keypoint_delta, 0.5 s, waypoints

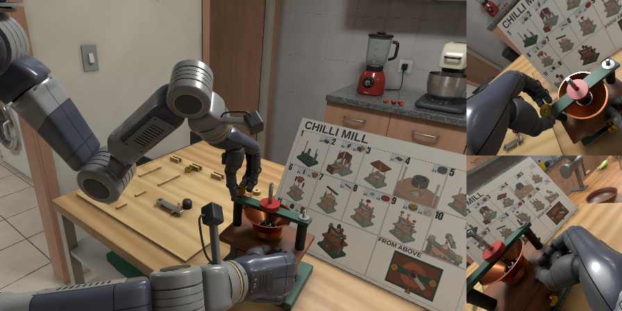R 85 405 492, 15 41 90, 99 -1 -16, 0, tips 19 35 124, 17 55 124, 6 44 73, -10 40 64, -21 40 58. L 26 323 584, 1 100 -2, -64 -1 -77, 20, tips 15 -29 125, 24 -63 125, 6 -64 125, -10 -40 66, -22 -39 59. Base. Camera 1392, 1 40 92, 100 -3 0

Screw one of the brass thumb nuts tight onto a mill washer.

R501508502492503499501503498t497498500i498505502m500500500r500500500l500500500 L500504501511501515483500493t500493498i499502498m500501499r500500496l501499496 B500500500
